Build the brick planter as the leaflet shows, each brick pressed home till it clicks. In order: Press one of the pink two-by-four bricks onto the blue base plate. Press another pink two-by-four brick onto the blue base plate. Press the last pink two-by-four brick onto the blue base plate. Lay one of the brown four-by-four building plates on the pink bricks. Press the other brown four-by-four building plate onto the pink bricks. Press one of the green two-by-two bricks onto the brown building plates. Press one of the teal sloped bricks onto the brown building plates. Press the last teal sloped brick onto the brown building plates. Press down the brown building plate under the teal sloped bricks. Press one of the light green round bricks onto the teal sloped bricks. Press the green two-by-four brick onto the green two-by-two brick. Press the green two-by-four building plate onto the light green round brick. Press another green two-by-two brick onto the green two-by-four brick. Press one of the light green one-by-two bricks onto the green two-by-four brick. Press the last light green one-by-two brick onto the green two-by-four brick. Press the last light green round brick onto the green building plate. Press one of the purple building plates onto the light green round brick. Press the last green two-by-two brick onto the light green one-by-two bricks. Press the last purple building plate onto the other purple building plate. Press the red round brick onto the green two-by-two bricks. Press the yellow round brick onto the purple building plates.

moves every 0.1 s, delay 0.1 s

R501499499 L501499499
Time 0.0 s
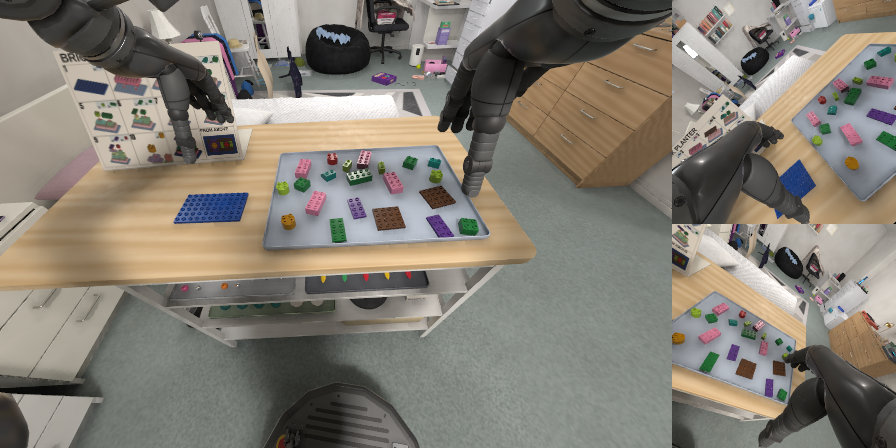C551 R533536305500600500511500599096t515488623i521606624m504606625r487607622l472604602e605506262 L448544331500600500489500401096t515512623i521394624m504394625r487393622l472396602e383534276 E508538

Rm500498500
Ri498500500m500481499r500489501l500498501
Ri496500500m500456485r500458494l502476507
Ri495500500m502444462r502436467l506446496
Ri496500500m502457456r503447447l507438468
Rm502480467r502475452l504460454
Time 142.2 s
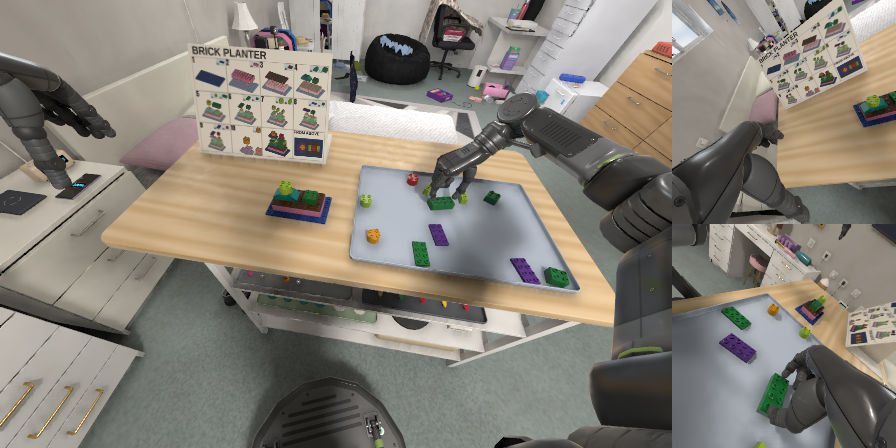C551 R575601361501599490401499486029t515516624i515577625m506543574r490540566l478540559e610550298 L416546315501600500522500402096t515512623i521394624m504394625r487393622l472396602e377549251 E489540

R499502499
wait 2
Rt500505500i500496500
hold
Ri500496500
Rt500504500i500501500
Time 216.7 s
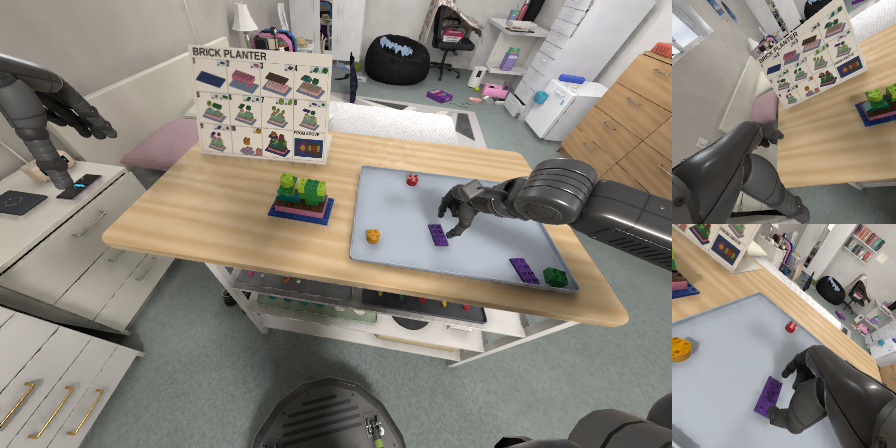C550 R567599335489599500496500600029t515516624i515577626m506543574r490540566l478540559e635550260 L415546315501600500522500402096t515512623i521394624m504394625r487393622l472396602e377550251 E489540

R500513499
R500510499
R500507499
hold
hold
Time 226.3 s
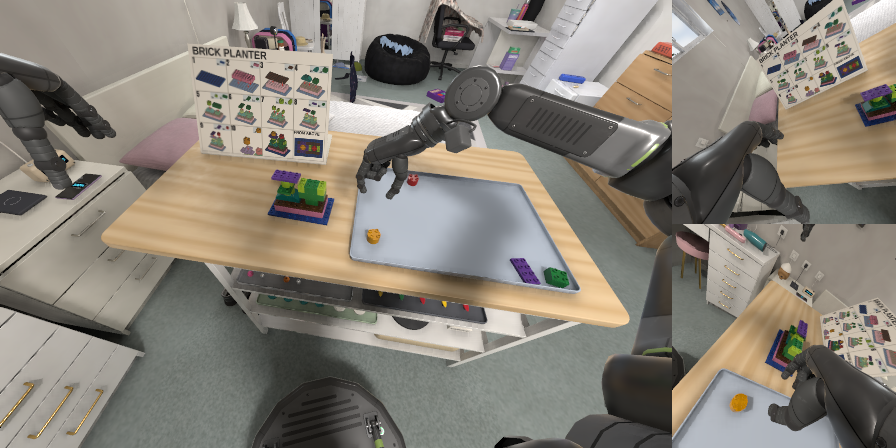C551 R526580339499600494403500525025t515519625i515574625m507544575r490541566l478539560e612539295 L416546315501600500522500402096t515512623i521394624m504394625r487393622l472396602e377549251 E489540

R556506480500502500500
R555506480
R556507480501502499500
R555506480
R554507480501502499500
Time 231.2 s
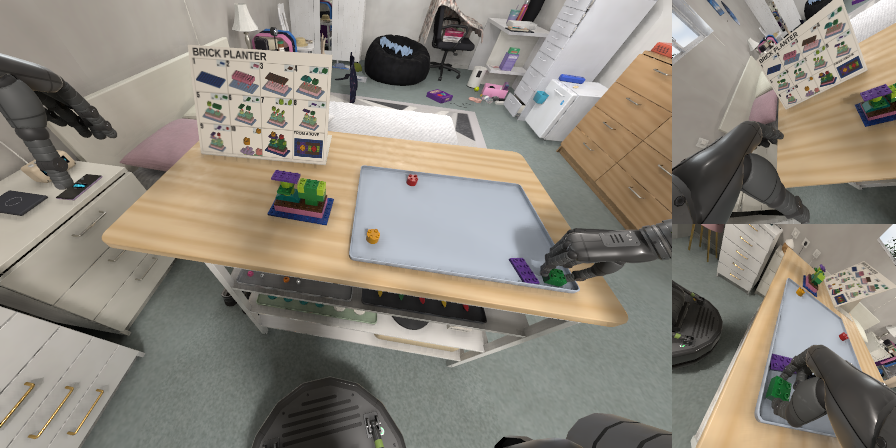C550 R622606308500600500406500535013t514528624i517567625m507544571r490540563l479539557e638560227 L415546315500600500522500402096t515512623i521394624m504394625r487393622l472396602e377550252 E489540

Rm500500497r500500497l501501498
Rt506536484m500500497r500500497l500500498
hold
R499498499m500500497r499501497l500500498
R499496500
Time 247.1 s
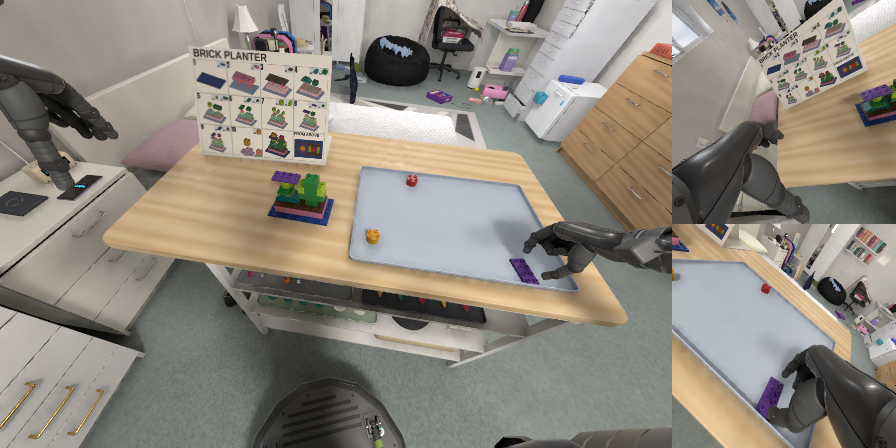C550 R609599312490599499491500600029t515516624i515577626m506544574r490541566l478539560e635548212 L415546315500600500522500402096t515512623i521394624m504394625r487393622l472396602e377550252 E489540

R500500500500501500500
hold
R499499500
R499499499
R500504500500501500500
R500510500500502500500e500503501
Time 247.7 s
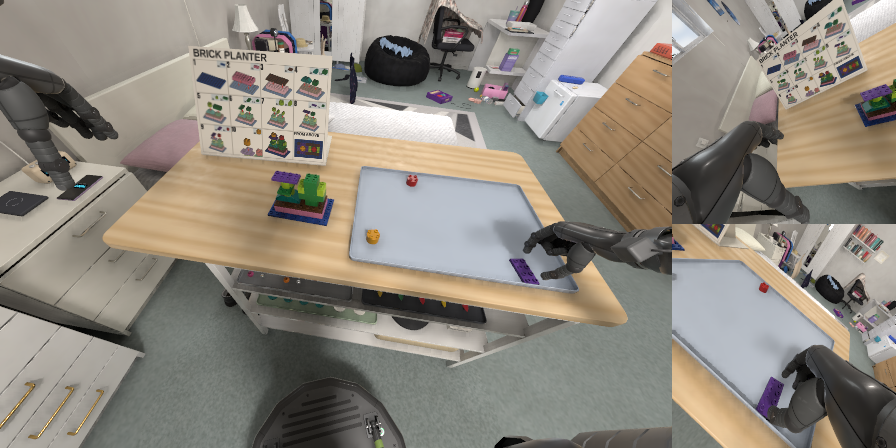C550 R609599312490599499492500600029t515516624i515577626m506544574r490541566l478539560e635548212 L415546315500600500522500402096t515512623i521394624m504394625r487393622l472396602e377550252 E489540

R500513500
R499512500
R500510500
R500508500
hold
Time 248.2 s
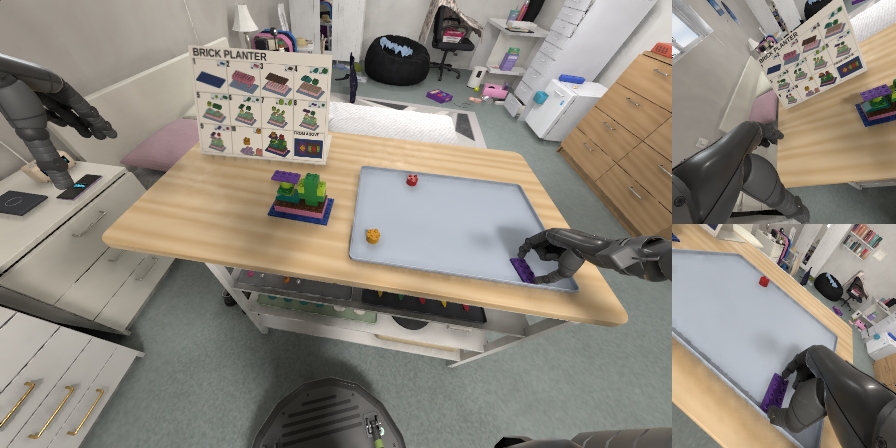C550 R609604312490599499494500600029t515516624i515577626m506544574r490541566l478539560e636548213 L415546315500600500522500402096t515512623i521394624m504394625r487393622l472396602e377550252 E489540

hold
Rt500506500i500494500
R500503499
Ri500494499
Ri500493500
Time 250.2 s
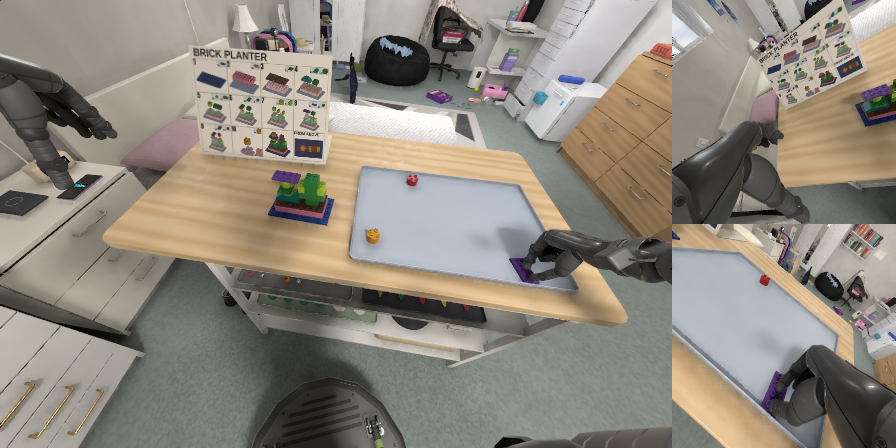C550 R609605312490599499494501600005t515527625i517551625m506544574r490541566l478539560e636548213 L415546315501600500522500402096t515512623i521394624m504394625r487393622l472396602e377550252 E489540

Rt500508498i501493498m500500497
Rt500509497i501492497m500500497r500500497l501501497
Rt501510497i502491496m500500497r500500497
Rt500505498i501495498m500500497l501500498
Rt500503499i500497499r500500498l500500498
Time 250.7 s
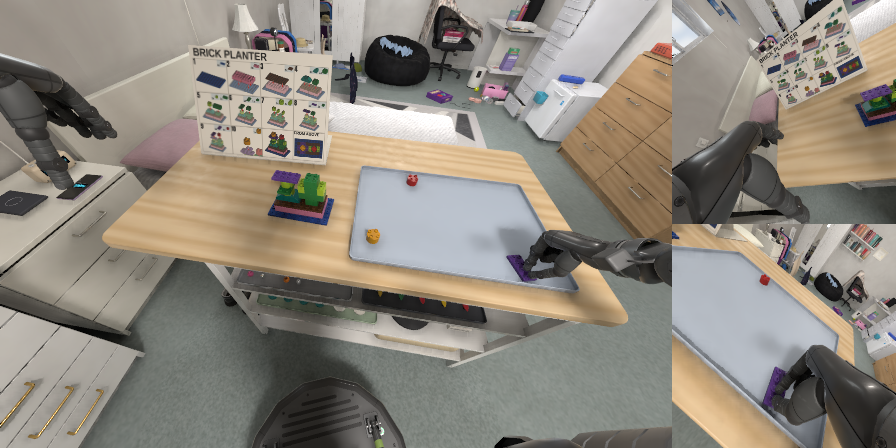C550 R609605312490599499494500600000t515531624i517548624m506544569r490540561l479540556e636548213 L415546315500600500522500402096t515512623i521394624m504394625r487393622l472396602e377550252 E489540

Rt500499500i499504501m501500500r500501500l501500500
Rt500491501i498519502m500500504r500500502l500500502
Rt500486501i498526502m500500506l501498503
Rt500486501i498528500r500500502l500499505
Ri499518498r500500502
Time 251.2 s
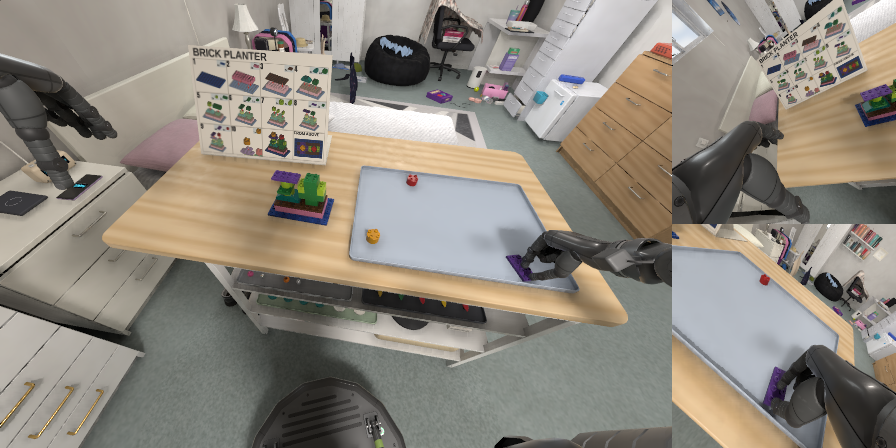C550 R609605312490599499494500600013t515524624i516561627m506544571r490540562l479539556e636548213 L415546315500600500522500402096t515512623i521394624m504394625r487393622l472396602e377550252 E489540

Ri500510498m500500501r500500502
Ri500502500r500500502
Rt501496500r500500502
Rt501495500i500498501
hold
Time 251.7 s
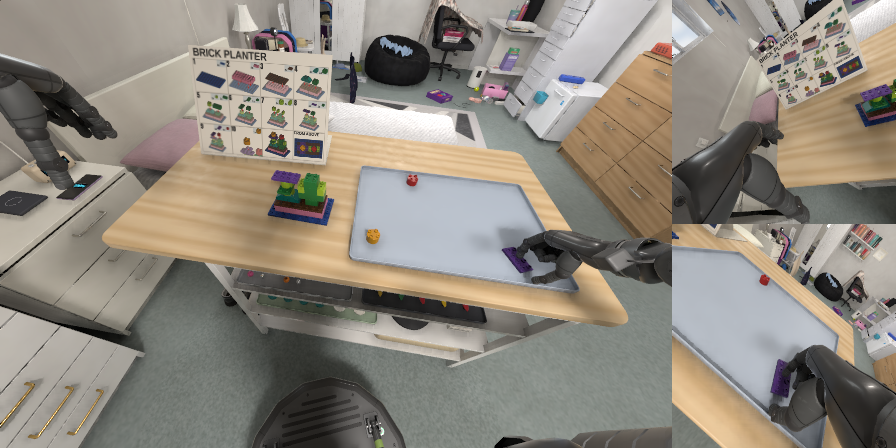C550 R609605312490599499494500600027t515519624i515579625m506544574r490540565l479539560e636548213 L415546315500600500522500402096t515512623i521394624m504394625r487393622l472396602e377550252 E489540

Rt501494500
hold
R499497499
R499494499t500495500
R499489499
R499485500
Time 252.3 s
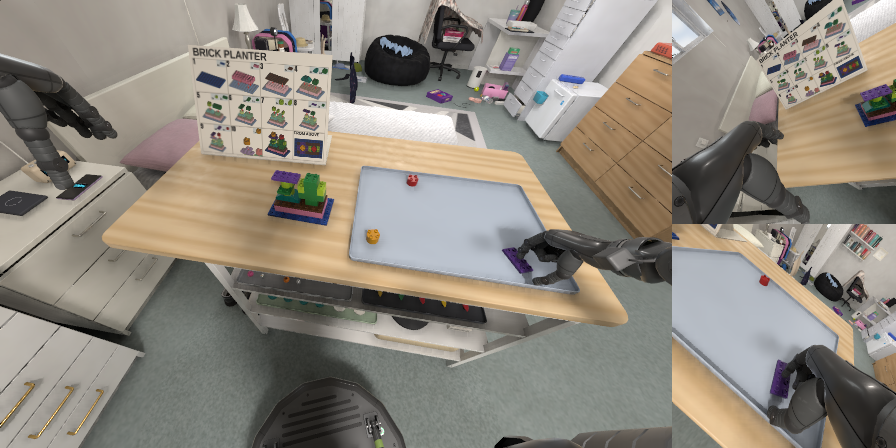C550 R609605312490599499494500600030t516515624i515577626m506544574r490540566l479539560e636548213 L415546315500600500522500402096t515512623i521394624m504394625r487393622l472396602e377550252 E489540

R499483500t500502500
R500484500t500503500
R500490500t500504500
R500495500
hold
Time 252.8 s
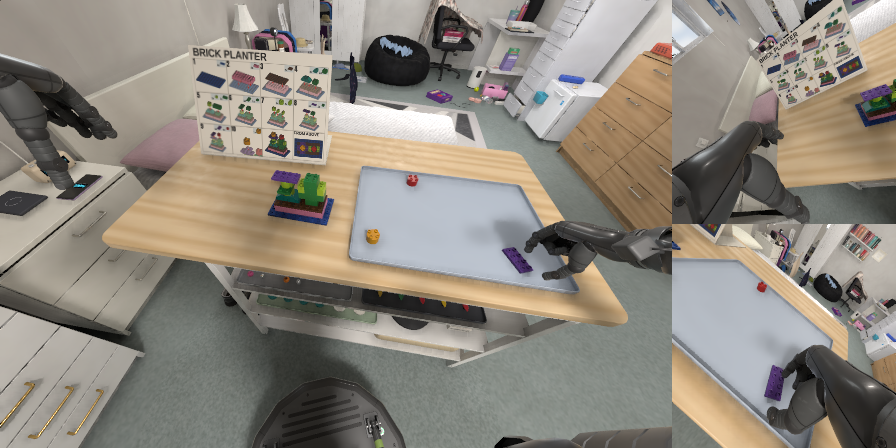C550 R609598312490599499494500600031t516515624i515577626m506544574r490540566l479539560e635547212 L415546315500600500522500402096t515512623i521394624m504394625r487393622l472396602e377550252 E489540

hold
R499496504500497500500
R499494510500494500500
R499496515500491500500
R499501517500490500500e505506522
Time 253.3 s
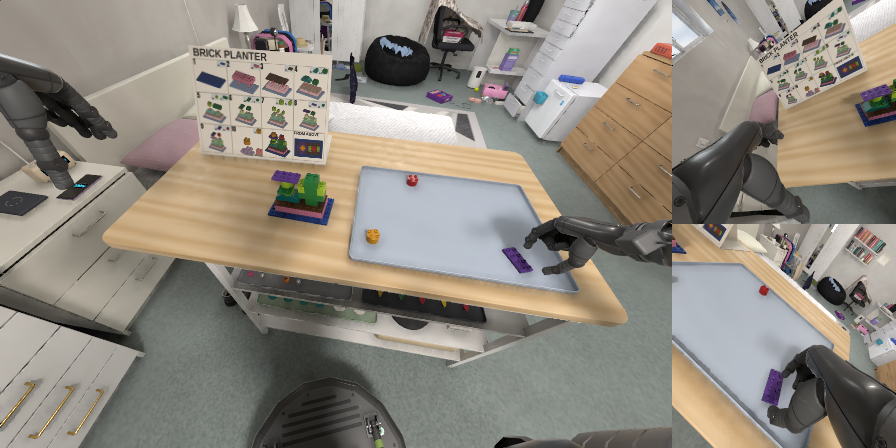C550 R609597314490599499489500599029t516516624i515577626m506544574r490540566l479539560e636547214 L415546315501600500522500402096t515512623i521394624m504394625r487393622l472396602e377550252 E489540

R499504514500491500500
R499505509500493500500
hold
hold
hold
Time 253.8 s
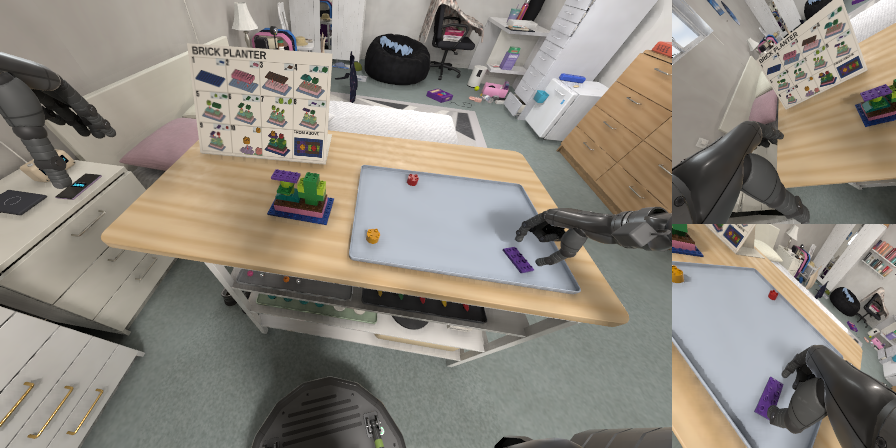C551 R609598319490599497477500597029t516516624i515577626m506544574r490540566l479539560e638549221 L416546315500600500522500402096t515512623i521394624m504394625r487393622l472396602e377549251 E489540

hold
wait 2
R499504500
R499510499
R499513499
R500513499
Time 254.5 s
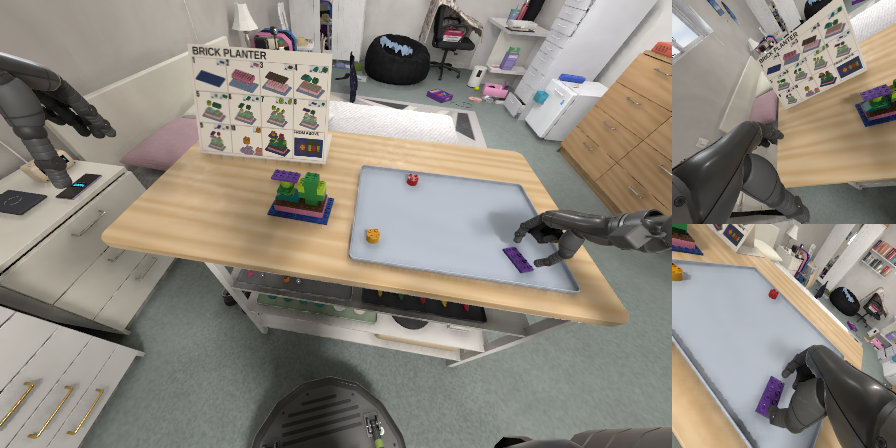C551 R609600319490599497478500597029t516516624i515577626m506544574r490540566l479539560e638549221 L416546315500600500522500402096t515512623i521394624m504394625r487393622l472396602e377549252 E489540

R500511500
R499507500
R499503500
hold
hold
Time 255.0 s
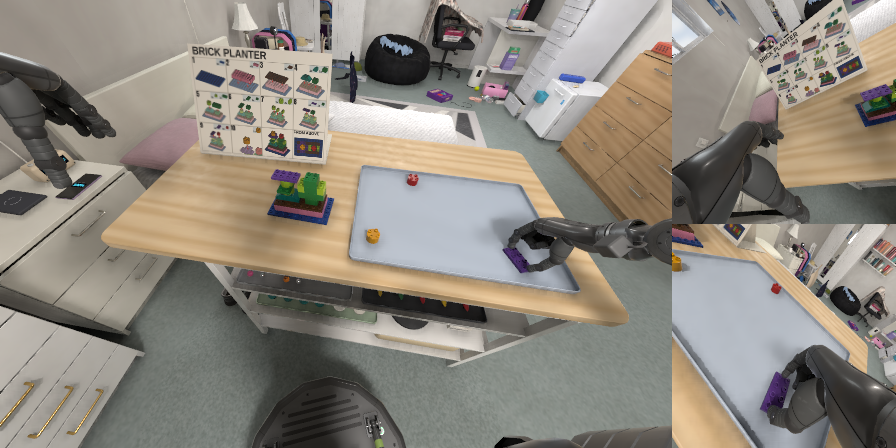C551 R609605319490599497478500597029t516516624i515577626m506544574r490540566l479539560e638548222 L415546315500600500522500402096t515512623i521394624m504394625r487393622l472396602e377549252 E489540

Rt500502500i500496499
Rt500504500i500494499
hold
Rt500504500i500496500
Rt500504500i500496500
hold
Rt500504500i500496500
Rt500505500i500495500
Ri500501500
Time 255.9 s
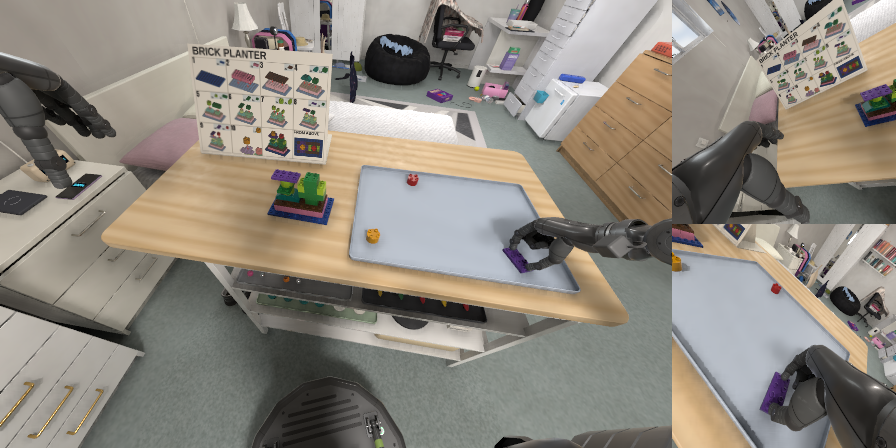C551 R609605319490599497478500597023t515520624i515572625m506544574r490540566l479539560e638548222 L416546315500600500522500402096t515512623i521394624m504394625r487393622l472396602e377549252 E489540

Rt500505500
Rt500501500i500498500
Rt500505499i500492499l500500499
Rt500510498i501487498m500500497r500500497l500500497
Rt501513497i502484497l501500497
Rm500500497r500500497
Rm500500497r500500497l501501497
Rm500500497
Rm500500497r500500497
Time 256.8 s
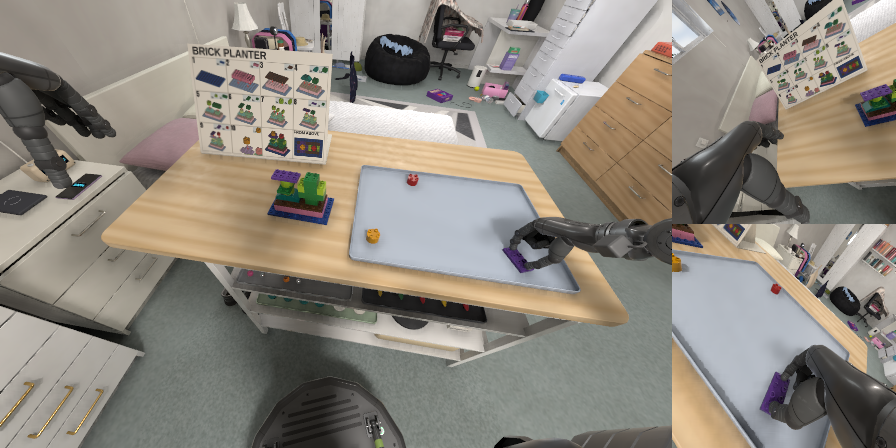C551 R609605319490599498478500597021t515522625i515572626m506544570r490540562l479539557e638548222 L416546315501600500522500402096t515512623i521394624m504394625r487393622l472396602e377549252 E489540

Rm500500497r500500497l500500498
hold
R499499499m500500497r500501497l500500498
hold
R500496499
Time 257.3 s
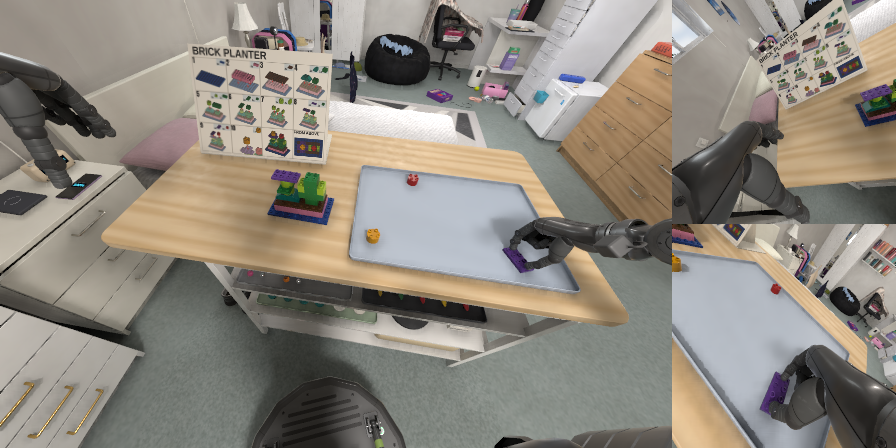C551 R609605319490599498478500597021t515522625i515572626m506544566r490540558l479540553e638548222 L416546315501600500522500402096t515512623i521394624m504394625r487393622l472396602e377549252 E489540

R500494499m500501498r499501499l500501499
R497489500
R491484502500501499500
R481479505500502499500r500501499l500501499
R468477509500503500500e503502517
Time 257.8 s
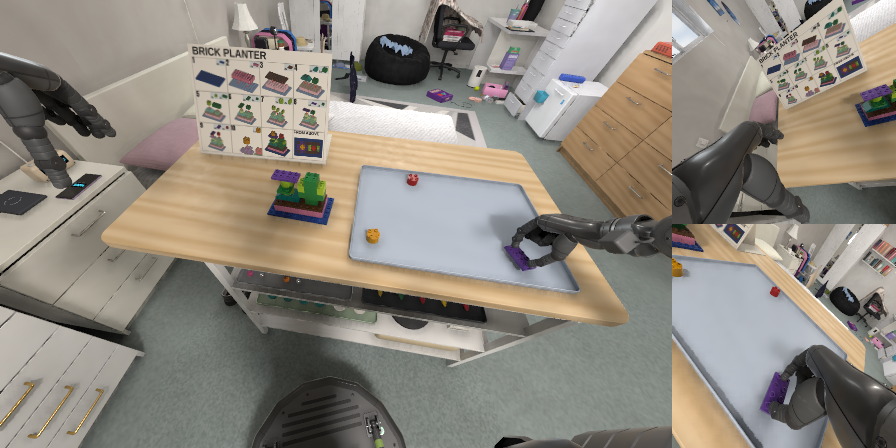C551 R608601319490599498478500598021t515522625i515571626m506545563r490542557l478541552e638548222 L415546315500600500522500402096t515512623i521394624m504394625r487393622l472396602e377549252 E489540

R456476513500504500500e504502528
R448477515500504500500e504503538
R444479516500505500500e502501547
R443480517500505500500e500503554
R442482517500505500500
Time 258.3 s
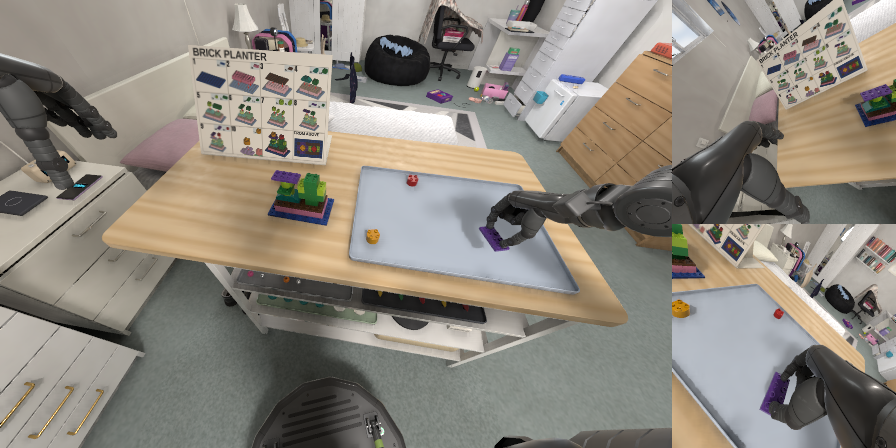C550 R587591325490600498484500599021t515522625i515571626m506545563r490542556l478542551e639549237 L415546315500600500522500402096t515512623i521394624m504394625r487393622l472396602e377550252 E489540

R442482517501505500500
R442485516501504500500
R442485516500504501500
R442486516500505501500e468498569
R443487516500505500500e462495566
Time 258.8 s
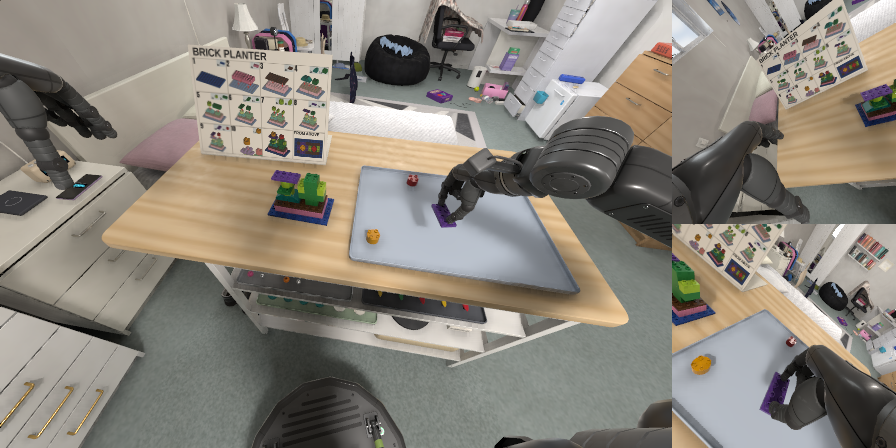C550 R558583333490599499492500600021t515522625i515571626m506545563r490542556l478542551e632551269 L415546315500600500522500402096t515512623i521394624m504394625r487393622l472396602e377550251 E489540

R442487516501505500500e457494562
R441488516500504500500e451492558
R441489516500504500500
R441490516500505500500
R441490516501505500500
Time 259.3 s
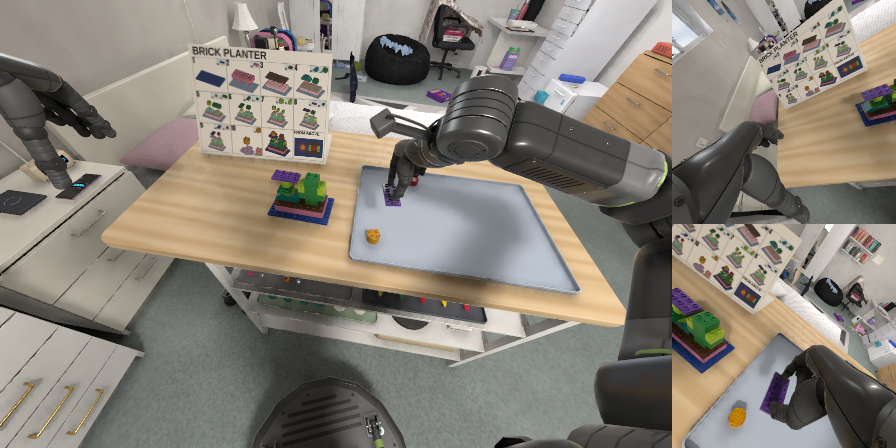C551 R529577341490599500500500600021t515522625i515571626m506545563r490542556l478542551e610547298 L416546315500600500522500402096t515512623i521394624m504394625r487393622l472396602e377549251 E489540

R441491516501505500500
R442492516501504500500e440490527
R442494516500504500500e438490522
R442495516501505500500e438491517
R442498516501505501500e438494512
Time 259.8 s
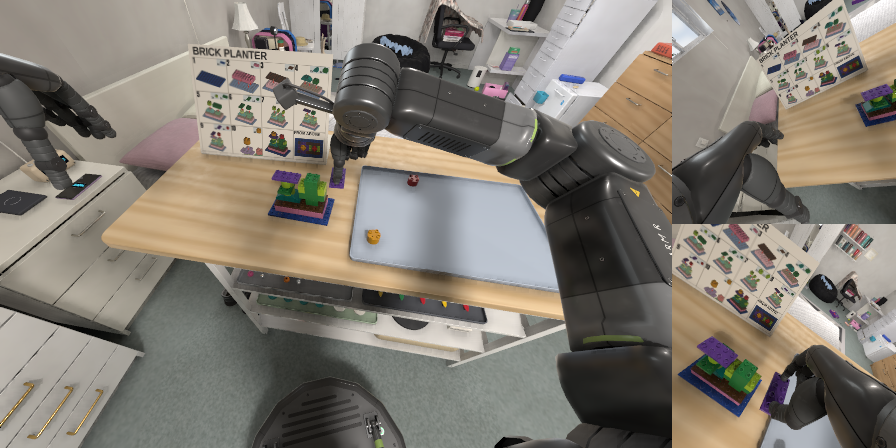C551 R500574349490600501508500600021t515522625i515571626m506545563r490542556l478542551e580543313 L416546315501600500522500402096t515512623i521394624m504394625r487393622l472396602e377549251 E489540

R446500515501504501500e442496507
R453504514501503501500e450498503
R466508510501503500500e461503501
R480510507e476505500
R491509503500501501500
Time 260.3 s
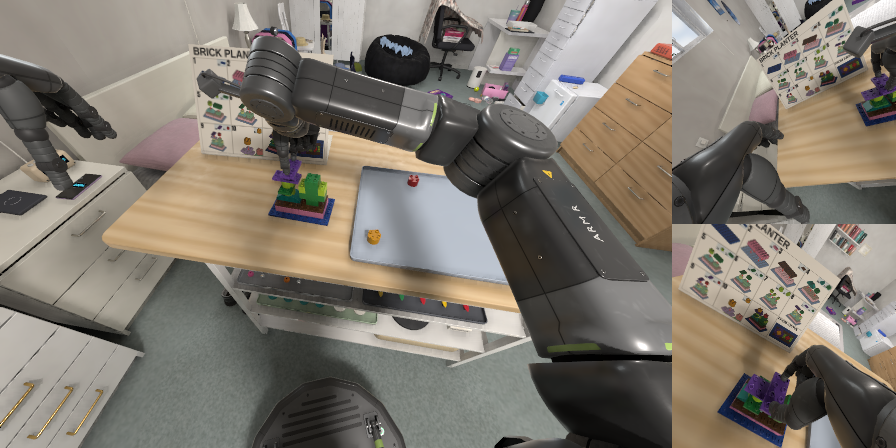C551 R475575355491600502515500599021t515522625i515571626m506545563r490542556l478542551e553541316 L416546315501600500522500402096t515512623i521394624m504394625r487393622l472396602e378550251 E489540

hold
hold
R501499499
hold
hold
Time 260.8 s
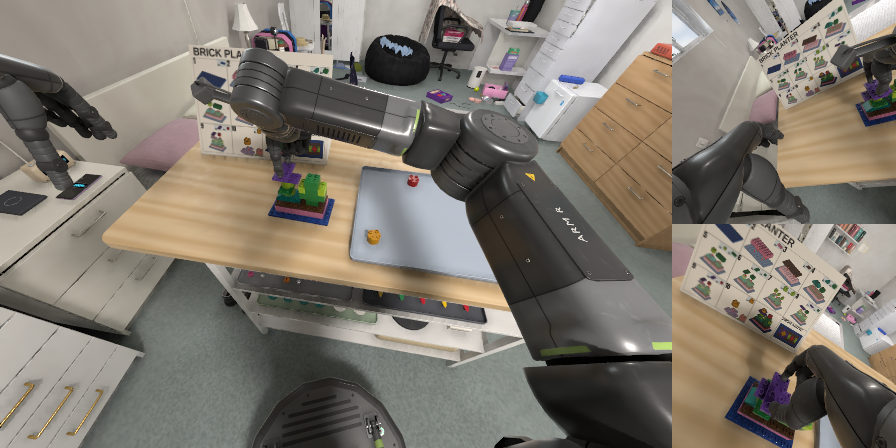C550 R472578356490599501516500599021t515522625i515571626m506545563r490542556l478542551e550543316 L416546315501600500522500402096t515512623i521394624m504394625r487393622l472396602e377550251 E489540

hold
R502498499
R503498499
R503499499
hold
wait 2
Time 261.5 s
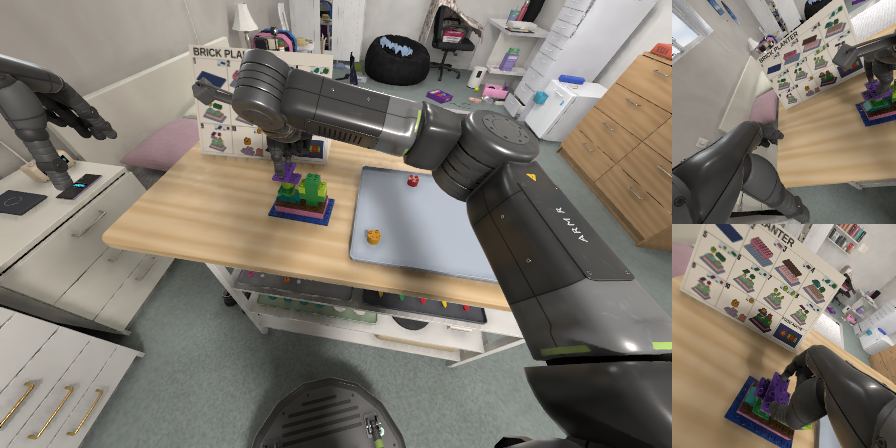C550 R472578356490599502516500599021t515522625i515571626m506545563r490542556l478542551e551543316 L416546315501600500522500402096t515512623i521394624m504394625r487393622l472396602e377550251 E489540

R502499500
R502500501
hold
R501501500
R501502499
R501503499
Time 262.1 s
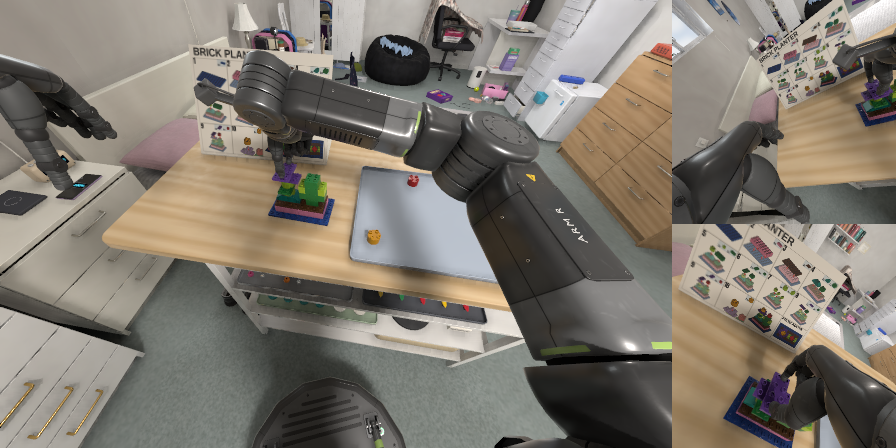C550 R473579357490599502516500599021t515522625i515571626m506545563r490542556l478542551e551543316 L416546315501600500522500402096t515512623i521394624m504394625r487393622l472396602e377550251 E489540

R502505499
R502507500
R502509500499500500500
R501512500498500500500
hold
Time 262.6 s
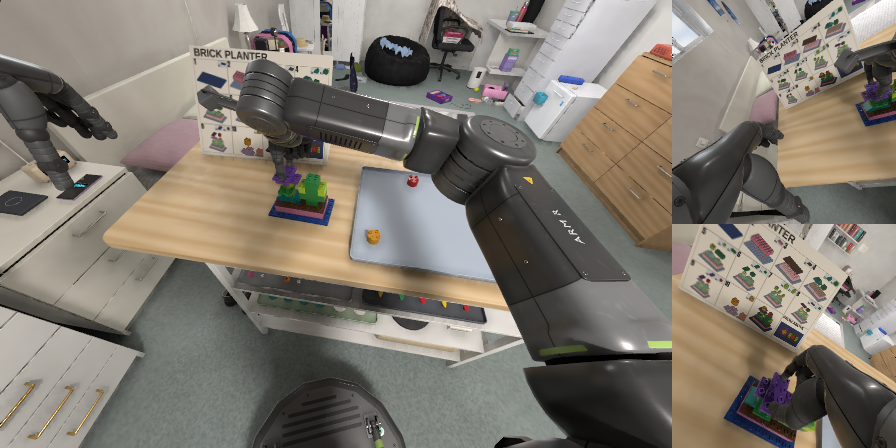C550 R473581357490599502516500599021t516521625i515571626m506545563r490542556l478542551e551544317 L416546315501600500522500402096t515512623i521394624m504394625r487393622l472396602e377550252 E489540

R501509499
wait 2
R501504499t500513497i501489497r500500501l500500501
R501499498500500499500t500506499i501496499m500499504r500500503l501498502
R501497498t499498500i500504500m500500506r500498508l501498504
R501495498t499495500i500507500m500498508l501498507
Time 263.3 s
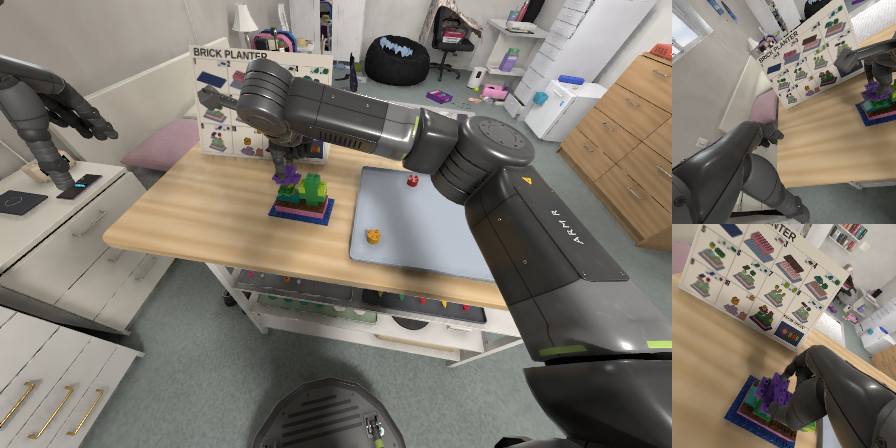C550 R473581357490599501516501599022t516521624i515571625m506544564r490542557l478541552e551545317 L416547315501600500522500402096t515512623i521394624m504394625r487393622l472396602e377550251 E489540

R501491498t499494500i500507500m500499507r500499504
R504487499t500499500i500502500m500500506r500500502
R515486503i500498500m500501503r500500502l500500502
R529488508501499499500e523493500
R543493513r500500502e536496499
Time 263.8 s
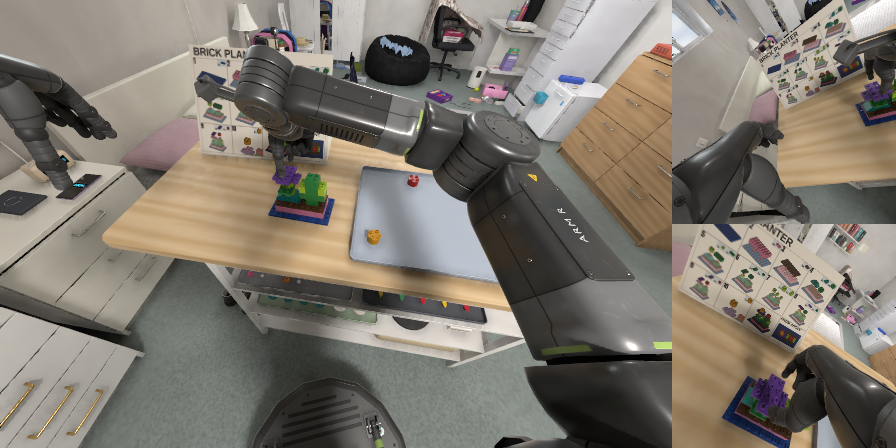C550 R474577357490600501516500599027t515518624i515576625m506543574r490540564l479539559e552543316 L416546315501600500522500402096t515512623i521394624m504394625r487393622l472396602e378550251 E489540

R551498514500498498500
R555503515499498498500
R555505515499498498500
R555507516
R555507516500498499500e542506489
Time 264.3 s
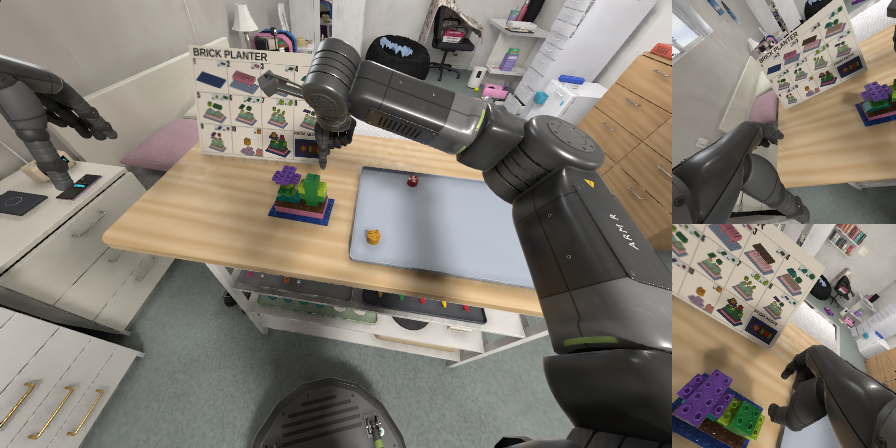C550 R498577365493600501513500599025t515519624i515575625m506544574r490540566l478539560e572544315 L416546315501600500522500402096t515512623i521394624m504394625r487393622l472396602e377550251 E489540

R555509515500498498500e540505487
R556509515500498498500e537505486
R555511515500498498500e536508484
R554512515500498498500e532509484
R553513515500498498500e529509484
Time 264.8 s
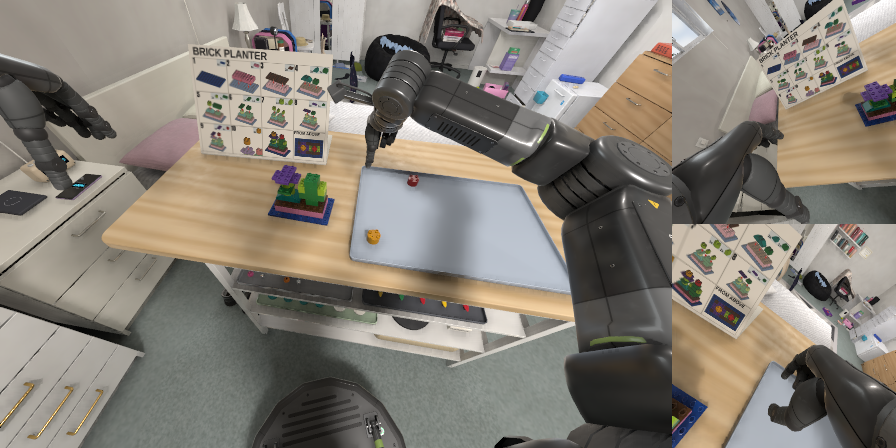C551 R525581374496600501510500599025t515519624i515575625m506544574r490540566l478539560e592547309 L416546315501600500522500402096t515512623i521394624m504394625r487393622l472396602e377550251 E489540

R553515515e526508484
R552518515500498499500
R550519514500498499500
R543521511500498498500
R534521509
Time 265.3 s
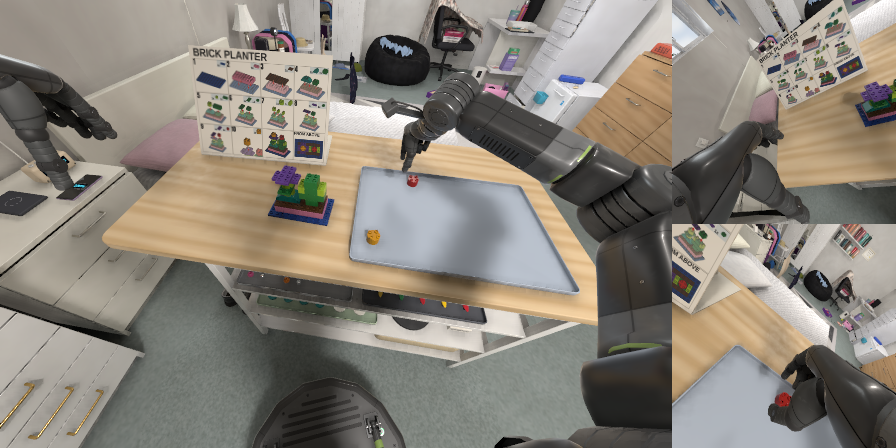C550 R550590382498600500507500600025t515519624i515575625m506544574r490540566l478539560e605551301 L416546315501600500522500402096t515512623i521394624m504394625r487393622l472396602e377550251 E489540

R521518506500499499500
R511515503
R504508500
hold
hold
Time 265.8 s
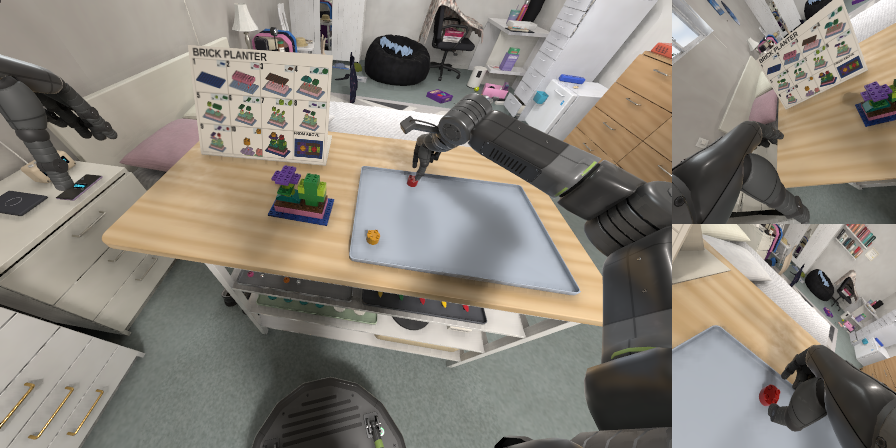C550 R560599385500600500505500600025t515519624i515575625m506544574r490540566l478539560e609555298 L416546315501600500522500402096t515512623i521394624m504394625r487393622l472396602e377550251 E489540

hold
hold
hold
R498499499
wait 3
R500504499
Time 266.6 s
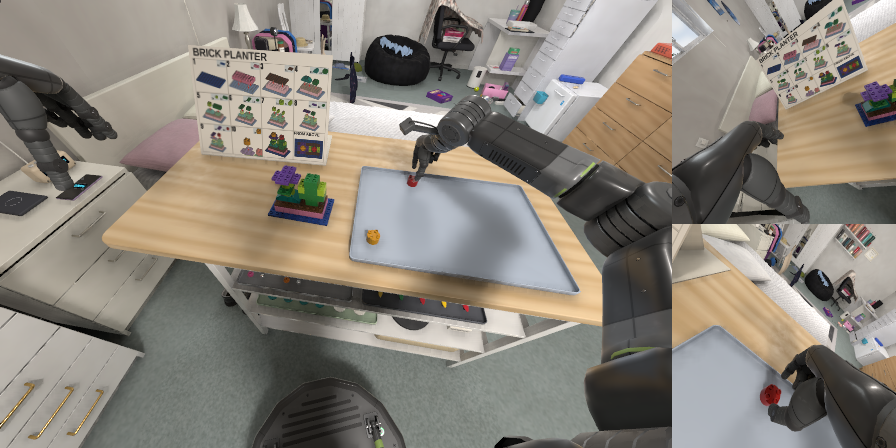C550 R560599385500600500505500600025t515519624i515575625m506544574r490540566l478539560e609555298 L416546315501600500522500402096t515512623i521394624m504394625r487393622l472396602e377550251 E489540

R500509498500500499500
R500514498
R499514499
R500511499
R500506499
